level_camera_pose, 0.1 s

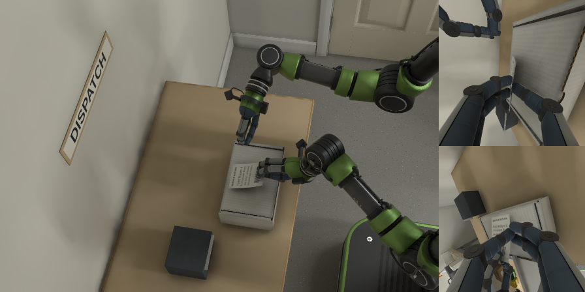R -65 1426 777, -26 82 -51, 37 58 73, 0, tips 0 -4 145, 12 5 146, -12 5 146. L -13 1443 678, -85 50 18, 49 87 -9, 0, tips 0 7 145, 12 -6 146, -12 -6 146. Base. Camera 2437, -8 88 47, 100 9 0
R484857444474582449537558573000t500500500i500500500m500500500 L497861420415550518549587491000t500500500i500500500m500500500 B500500500

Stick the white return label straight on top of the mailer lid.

R482858436474582449537557573000t500502499i500498499m500498499 L498864419415550518549587490000t500502500i500498500m500499500
